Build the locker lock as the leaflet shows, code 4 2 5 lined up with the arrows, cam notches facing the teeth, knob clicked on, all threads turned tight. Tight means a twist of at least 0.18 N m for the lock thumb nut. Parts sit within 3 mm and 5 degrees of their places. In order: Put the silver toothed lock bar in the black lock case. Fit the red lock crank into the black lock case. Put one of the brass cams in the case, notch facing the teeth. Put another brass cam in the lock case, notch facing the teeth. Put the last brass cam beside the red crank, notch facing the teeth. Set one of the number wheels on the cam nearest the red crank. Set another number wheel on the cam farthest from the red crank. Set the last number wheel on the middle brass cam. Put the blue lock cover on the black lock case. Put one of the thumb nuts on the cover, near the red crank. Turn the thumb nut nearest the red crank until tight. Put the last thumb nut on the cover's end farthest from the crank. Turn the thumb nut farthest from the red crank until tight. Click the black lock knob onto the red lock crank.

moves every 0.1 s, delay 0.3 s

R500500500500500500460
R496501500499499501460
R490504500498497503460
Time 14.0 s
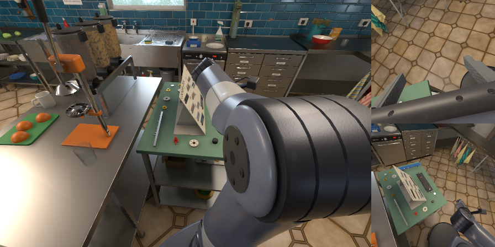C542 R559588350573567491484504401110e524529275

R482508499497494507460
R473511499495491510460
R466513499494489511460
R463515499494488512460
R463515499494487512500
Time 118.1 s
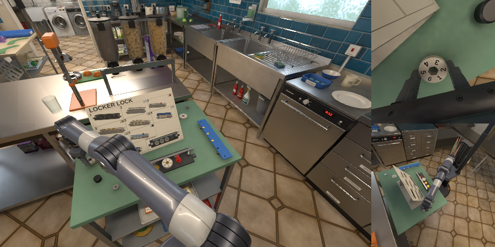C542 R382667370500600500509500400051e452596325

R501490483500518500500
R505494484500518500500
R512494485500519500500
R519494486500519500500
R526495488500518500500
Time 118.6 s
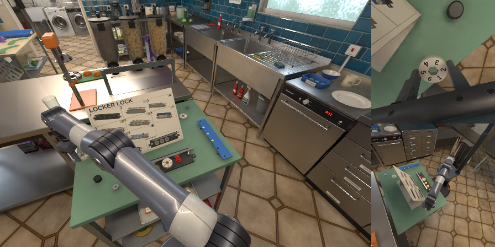C542 R381653365500600500488500401051e453586321

R533495488500519500500
R537495488500519500500
R536495489500518500500
R538495489500519500500
R538496490500519500500
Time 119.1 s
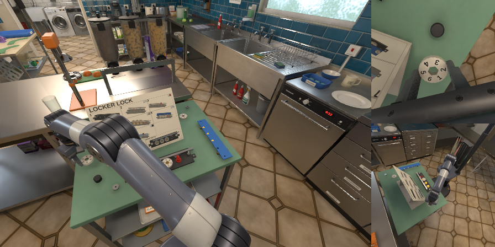C542 R392651358500600501453501412051e461568315

R538498492499519499500
R538500495499519499500
R538502498500519500500
R539504499500518500500
R539505500500518500500
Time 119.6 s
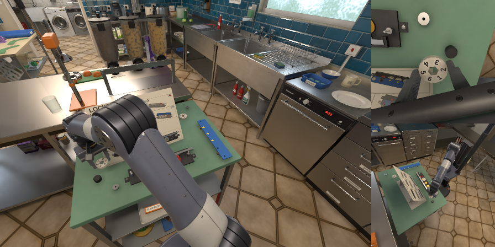C542 R412650353500600501425501434051e474553311

R539506502500519500500
R538506502500518500500
R538506501500518499500
R537505501500518499500
R533505501500516500500
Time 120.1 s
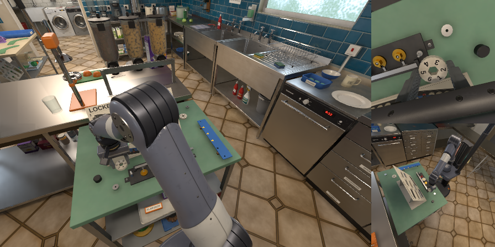C542 R433653353500600501407500464051e485545309

R524503501500512500500
R516502500500507500500
R508500500500503500500
hold
R501500500
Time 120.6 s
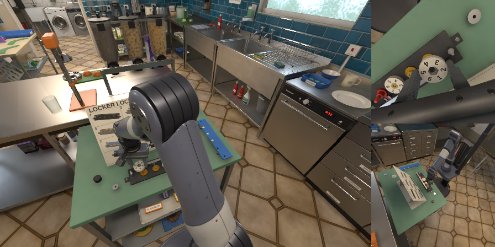C542 R451656353500600500400500495051e493541308

hold
hold
hold
hold
R500500500
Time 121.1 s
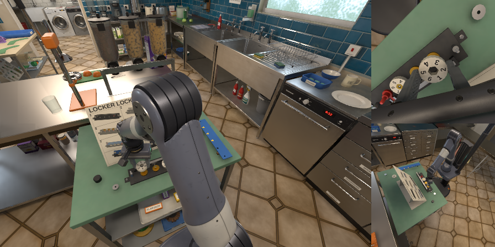C542 R452656354501600500400501497051e494540308

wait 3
R501506500
R502514500
R502519501501501500500
R501519501
R501514500
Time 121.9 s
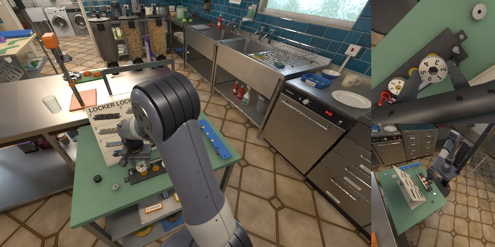C542 R452658354501600500400501497051e494541309

R501509499
R501504500
hold
R501499500
hold
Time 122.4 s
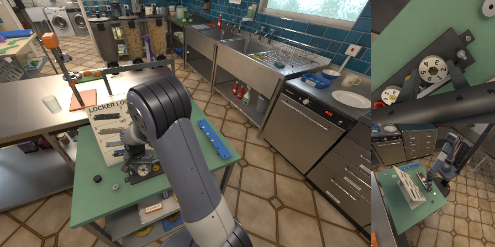C542 R452666354501600501400501498051e490544313

R501500499
R501503499
R501506500
R501504500
hold
hold
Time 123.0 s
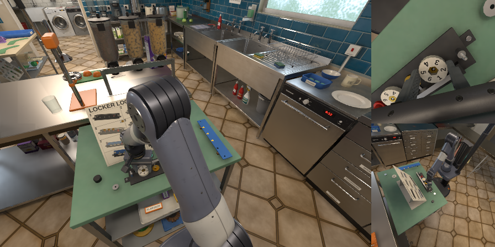C542 R452667354501600501400501498051e490545313

R501499499500500500510
R501500499500500500506
hold
hold
R501499500
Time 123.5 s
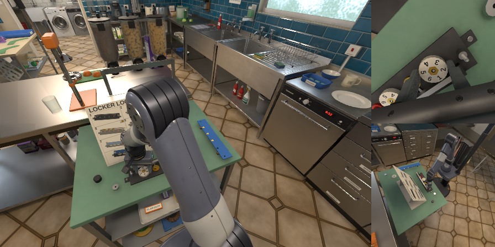C542 R453668354501600501400501498056e489545314

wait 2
R500491500
R501481501
R504471506502499501500
R509467515504497502519
R516476530507495503500
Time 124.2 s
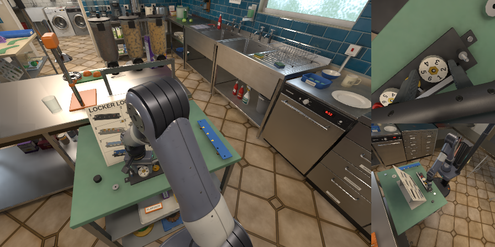C542 R453667354501600501400501498057e490545313

R523488543510493504500
R526494549512492505500
R526495547512492504500
R525495545512492503500
R522495541511493503500
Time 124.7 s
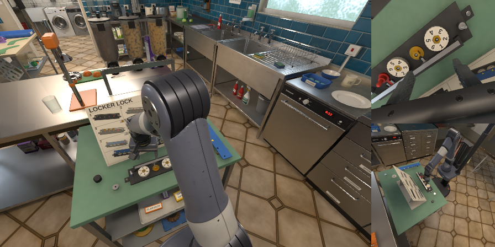C542 R459654367496599511401497491076e499540310

R516496531509495502500
R510497518506498501500
R505498508
R502499502501500500500
hold
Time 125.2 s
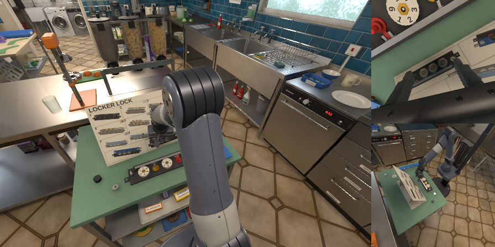C542 R470652389487595529403494476076e505541316

hold
hold
B499496503
B497489509
B494480515
B492472521
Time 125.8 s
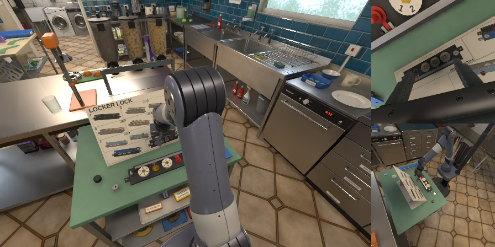C542 R471652391486594531403494476076e506541316

B491465526
B489459531
B488452536
B486447541
B485442545
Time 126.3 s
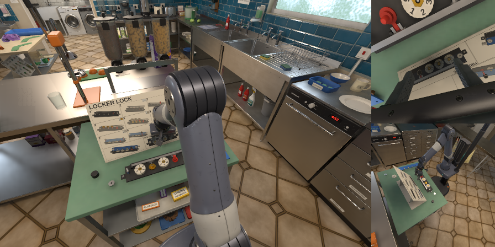C542 R472652392486594531403494476076e506541316

B485438548
B485435549
B484434550
B483433551
B483431552
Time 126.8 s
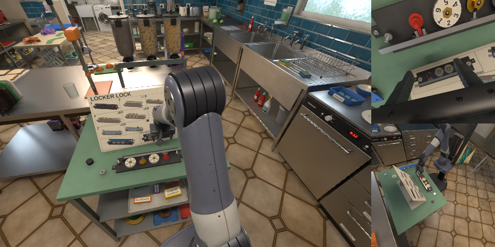C542 R471652392486594532403494476076e506541317

B483432551
B484435549
B485439547
R500500500 B486444543
B487448540
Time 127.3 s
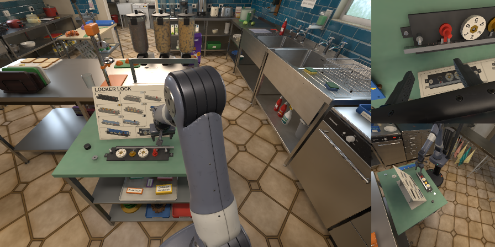C542 R471652391486594531403494476076e506541316

B488452537
B489460531
B491466526
B493472521
B495480515
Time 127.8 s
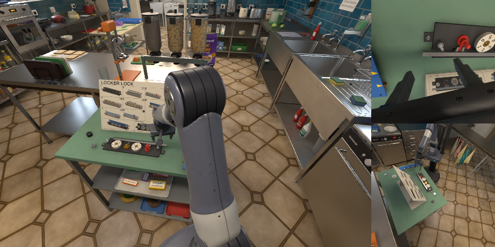C542 R471652391486594531403494476076e505541316

B496489509
B499495504
B504488508
B509474517
B513461526
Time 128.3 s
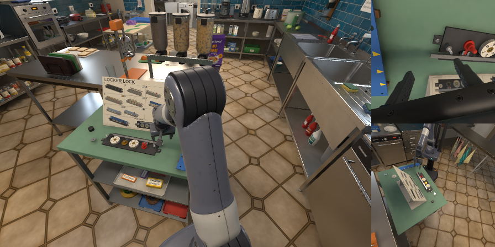C542 R471652391486594531403494476076e505541316

B514458528
B512463525
B507477516
hold
hold
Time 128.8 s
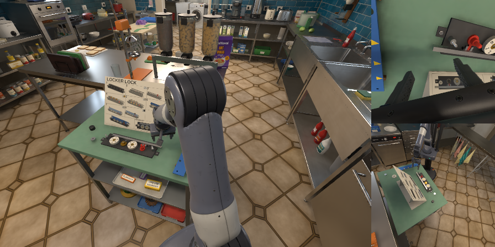C542 R472652392486594531403494476076e507541318

hold
hold
hold
R506500507500499500500
R512500516500497499500
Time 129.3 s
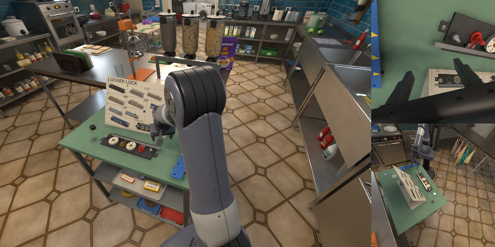C542 R471652392486594531403494476076e506541316

R520500527500494499500
R526500536500492498500
R530501542500491498500
R533501545500490497500
R532501544501491497500
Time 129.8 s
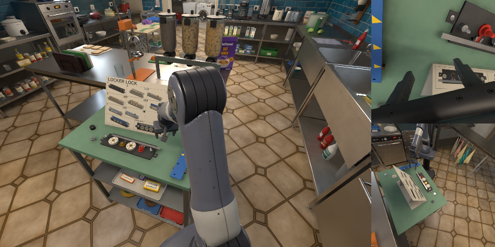C542 R476652399486594531405495471076e508543321

R532501545501491498500
R531501545500493499500
R531502544500495499500
R530502542500496499500
R526502538501496499500
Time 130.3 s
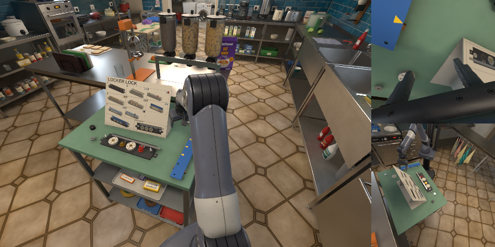C542 R493653423484595528411499454076e514553336

R519501528
R513500518500499500500
R506499507
hold
R499499499
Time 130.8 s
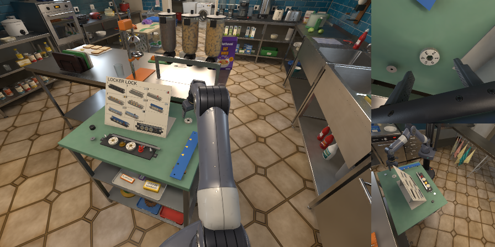C542 R507654444484595526415500447076e521569350

hold
R500500500
R498506501501499500500
R496513503
R493520506
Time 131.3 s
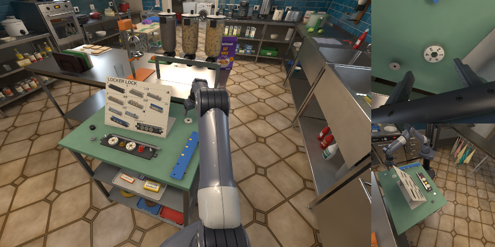C542 R508654447483595526415500447076e522571352

R492525508500499500500
R493525506
R496520503
R498514500501500500500
R500511499
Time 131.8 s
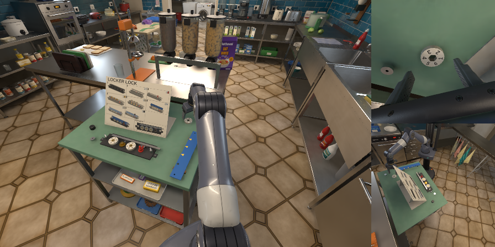C542 R506661449483595526416500446076e520577356

R500506499
hold
R500499499
hold
hold
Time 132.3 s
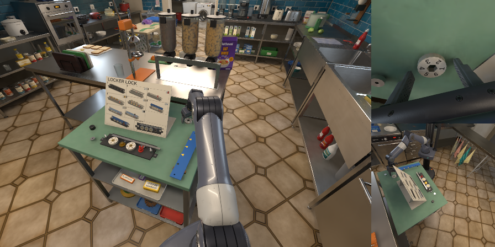C542 R504671451483595526416500445076e520582358

hold
hold
R499498498
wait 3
R501500500
R502501500
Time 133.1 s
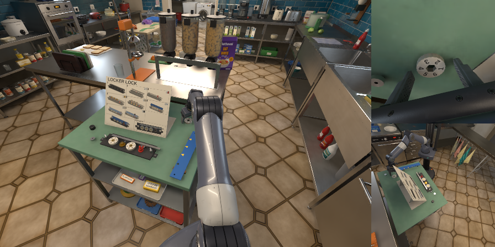C542 R504671450483595526416500446076e520581358

R502500500499500500500
hold
hold
hold
R500499499501500500460
R500499499501500500460
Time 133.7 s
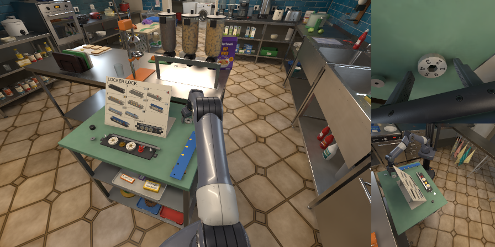C542 R505671451483595525416500445076e520583358

R500499499500500500460
R500499499500500500460
R500499499500500500460
R500499499500500500490
R501495500500500500490
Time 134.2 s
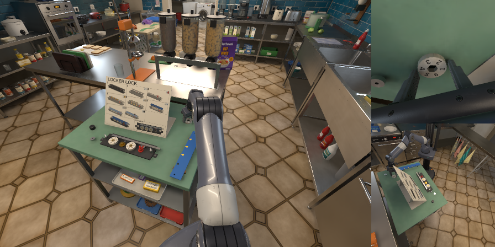C542 R505671451483595526416500446052e520582358

R501487499500500500490
R500474499
R499462498
R494461489500499499500
R486469474501497499500
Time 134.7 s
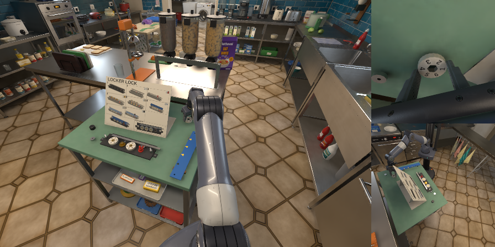C542 R505667450483595526416500446051e520581357

R478479462501495499500
R475486457501494498500
R474490455500493498500
R474491454500493498500
R473492457501495499500
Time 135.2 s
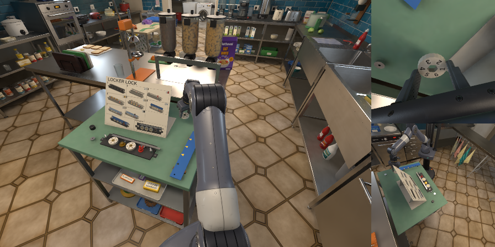C542 R497651438483595526419502441051e517565348

R467492460501496499500
R462493468
R457495475499500501500
R452496480499502501500
R450497483499503501500
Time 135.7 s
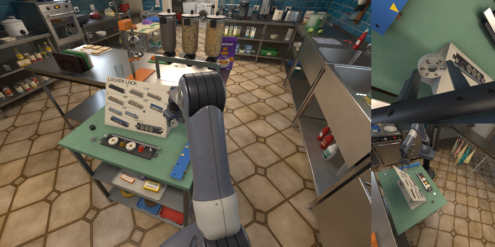C542 R481647416484595527426506433051e511549331

R450499486499504502500
R451502488499504502500
R451505489499503501500
R449508491499503501500
R450510492500503501500
